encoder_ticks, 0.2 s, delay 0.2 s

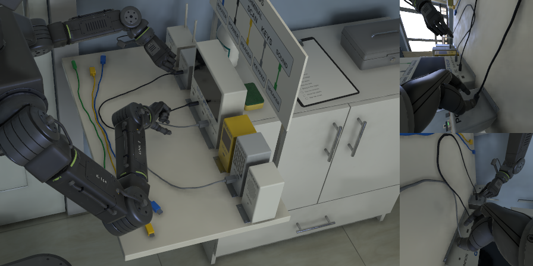R joints 35 19 -71 102 -2 -56 -6, 504 47 918, 68 -20 -71, 29 96 0, 17, tips 12 19 104, 13 60 105, 5 36 62, -8 34 55, -18 33 50. L joints 28 32 -14 68 81 -61 -121, 620 282 916, 69 -4 -72, 7 100 1, 6, tips 15 -28 104, 14 -54 106, 5 -38 53, -8 -36 47, -18 -35 43. Torso joints 826. Base. Camera -84 -1143 2263, 35 60 -72, 90 -42 9
2452,2263,1236,3206,2022,1416,1985,17,12,19,104,13,60,105,5,36,62,-8,34,55,-18,33,50,2367,2413,1886,2826,2972,1355,669,6,15,-28,104,14,-54,106,5,-38,53,-8,-36,47,-18,-35,43,826,0,0,2048

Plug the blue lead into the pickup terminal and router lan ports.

2322,2399,1268,3406,1887,1285,2088,17,12,19,104,13,60,105,5,37,62,-8,34,55,-18,33,50,2116,2544,2000,3109,2937,1477,895,17,13,-19,105,13,-60,105,5,-36,61,-8,-34,55,-17,-33,49,826,0,0,2048
